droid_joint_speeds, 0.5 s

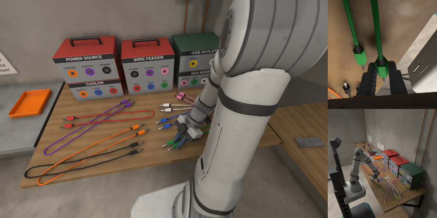R joints 23 9 143 30 51 -153, 311 -11 46, -14 49 -86, -96 -28 0, 18. Torso joints 442. Base. Head -15 47. Camera 2 130 624, 66 -17 -73, -25 -97 0

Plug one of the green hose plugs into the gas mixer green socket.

[0.26, -0.02, -0.27, 0.27, 0.01, 0.62, 1.00, 0.000, 0.000, 0.000, 0.000, 0.00, 0.00]
